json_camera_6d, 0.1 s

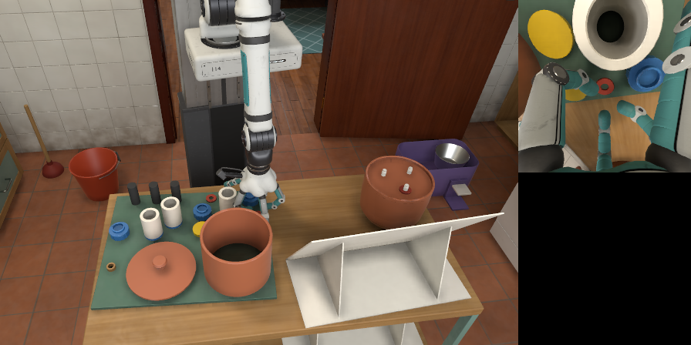R -4 99 1196, -2 74 67, 85 -34 39, 35, tips 0 -26 132, 113 -37 129, 15 21 132, -15 21 132, -113 -37 129. Base. Camera 922, 1 -74 -67
{"arm": {"position": [-0.004, 0.099, 1.196], "rotation": [-0.519, -0.581, 0.627, 0.855, -0.338, 0.394], "gripper": 0.035, "thumb": [0.000, -0.026, 0.132], "index": [0.113, -0.037, 0.129], "middle": [0.015, 0.021, 0.132], "ring": [-0.015, 0.021, 0.132], "little": [-0.113, -0.037, 0.129]}, "base": [0.000, 0.000, 0.000]}

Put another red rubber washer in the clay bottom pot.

{"arm": {"position": [-0.004, 0.098, 1.196], "rotation": [-0.519, -0.582, 0.626, 0.855, -0.339, 0.393], "gripper": 0.035, "thumb": [0.000, -0.026, 0.132], "index": [0.114, -0.037, 0.128], "middle": [0.015, 0.021, 0.132], "ring": [-0.015, 0.021, 0.132], "little": [-0.113, -0.037, 0.129]}, "base": [0.000, 0.000, 0.000]}
